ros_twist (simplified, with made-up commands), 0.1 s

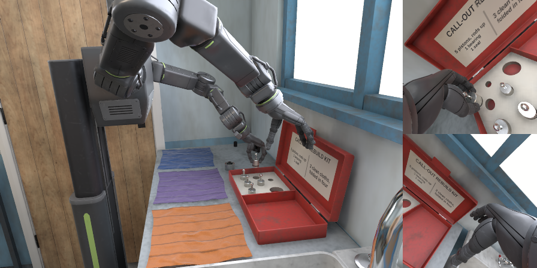R 485 -299 284, 0 0 -100, 100 0 0, 81, tips 13 -10 103, 18 89 104, 3 90 105, -11 90 102, -24 88 86. L 513 57 98, 0 0 -100, -100 0 0, 20, tips 12 -21 105, 20 -53 106, 6 -55 105, -8 -36 47, -18 -35 43. Base. Camera 218 -917 514, 8 96 -28, 99 -10 -5

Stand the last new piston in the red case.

right_twist: {linear: {x: 0.000, y: 0.000, z: 0.000}, angular: {x: 0.00, y: 0.00, z: 0.00}}
right_gripper: {position: 0.081}
right_thumb: {thumb_x: 0.000, thumb_y: 0.000, thumb_z: 0.000}
right_index: {index_x: 0.000, index_y: 0.000, index_z: 0.000}
right_middle: {middle_x: 0.000, middle_y: 0.000, middle_z: 0.000}
right_ring: {ring_x: 0.000, ring_y: 0.000, ring_z: 0.000}
right_little: {little_x: 0.000, little_y: 0.000, little_z: 0.000}
left_twist: {linear: {x: -0.002, y: -0.005, z: -0.090}, angular: {x: 0.00, y: 0.00, z: 0.00}}
left_gripper: {position: 0.005}
left_thumb: {thumb_x: 0.000, thumb_y: 0.000, thumb_z: 0.000}
left_index: {index_x: 0.000, index_y: 0.000, index_z: 0.000}
left_middle: {middle_x: 0.000, middle_y: 0.000, middle_z: 0.000}
left_ring: {ring_x: 0.000, ring_y: 0.000, ring_z: 0.000}
left_little: {little_x: 0.000, little_y: 0.000, little_z: 0.000}
cmd_vel: {linear: {x: 0.000, y: 0.000}, angular: {z: 0.00}}
